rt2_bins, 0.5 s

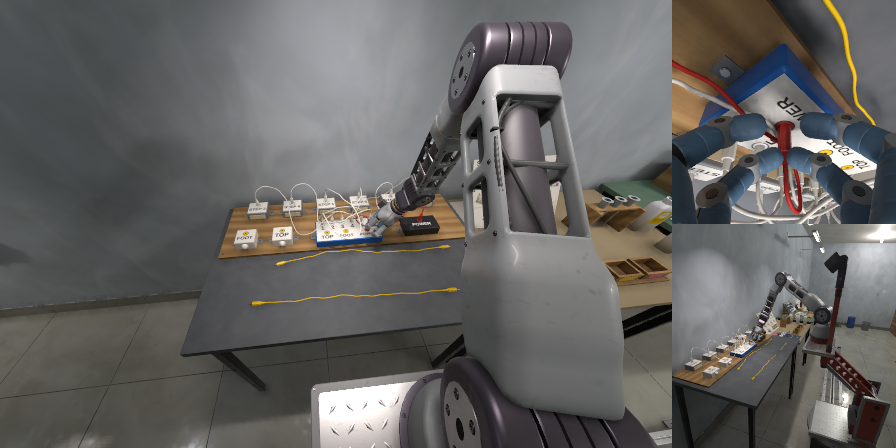R 825 -20 72, 30 40 -87, -79 61 1, 22, tips 18 -19 131, 18 19 130, -18 9 143, -18 -9 143. Base. Head -6 45. Camera 231 182 692, 71 -7 -70, -10 -100 0

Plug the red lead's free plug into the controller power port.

0 128 128 133 127 128 128 210 128 128 128 128 128 128 128 136 131 128 120 131 128 128 128 128 128
